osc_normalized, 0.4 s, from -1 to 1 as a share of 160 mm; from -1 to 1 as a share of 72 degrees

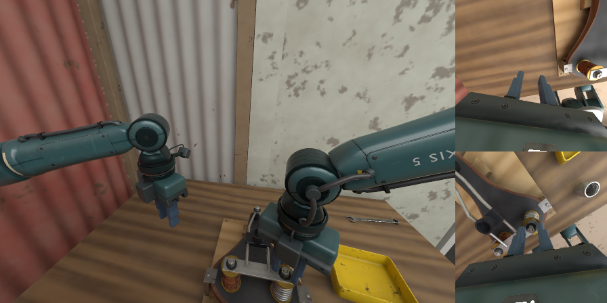R 323 -58 142, 1 1 -100, -44 -90 -1, 25. L 373 206 174, 0 -1 -100, -45 -89 1, 31. Base. Camera 120 17 465, 90 17 -40, 18 -98 0

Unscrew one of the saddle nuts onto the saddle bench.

[0.002, 0.003, 0.007, 0.007, -0.001, -0.535, 1.00, 0.000, 0.000, 0.000, 0.000, 0.000, 0.000, 0.44, 0.000, 0.000, 0.000]
